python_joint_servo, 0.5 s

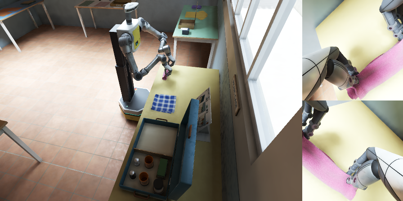R joints 15 15 -38 117 9 -100 39, 497 -106 56, -27 -3 -96, 96 12 -27, 1, tips 17 39 135, 26 54 135, 3 59 136, -11 52 131. L joints 39 36 -69 119 27 -89 78, 499 71 56, -27 3 -96, -96 9 27, 1, tips 16 -37 135, 25 -52 135, 9 -55 136, -11 -51 132. Torso joints 832. Base. Camera 819 -1765 1326, -22 67 -71, 96 26 -5
right.servo_j([0.262, 0.263, -0.656, 2.038, 0.150, -1.754, 0.680])
right.gripper.move(0.001)
right.move_thumb(0.017, 0.039, 0.135)
right.move_index(0.026, 0.054, 0.135)
right.move_middle(0.003, 0.059, 0.136)
right.move_ring(-0.011, 0.052, 0.131)
left.servo_j([0.680, 0.621, -1.213, 2.075, 0.470, -1.549, 1.356])
left.gripper.move(0.001)
left.move_thumb(0.016, -0.037, 0.135)
left.move_index(0.025, -0.052, 0.135)
left.move_middle(0.009, -0.055, 0.136)
left.move_ring(-0.011, -0.051, 0.132)
torso.move(0.832)
base.move(0.000, 0.000, 0.000)

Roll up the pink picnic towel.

right.servo_j([0.364, 0.243, -0.625, 1.846, 0.294, -1.804, 0.713])
right.gripper.move(0.000)
right.move_thumb(0.019, 0.059, 0.129)
right.move_index(0.023, 0.048, 0.132)
right.move_middle(0.005, 0.052, 0.133)
right.move_ring(-0.011, 0.057, 0.131)
left.servo_j([0.727, 0.567, -1.162, 1.888, 0.685, -1.534, 1.288])
left.gripper.move(0.000)
left.move_thumb(0.019, -0.060, 0.128)
left.move_index(0.023, -0.045, 0.131)
left.move_middle(0.007, -0.049, 0.132)
left.move_ring(-0.011, -0.054, 0.132)
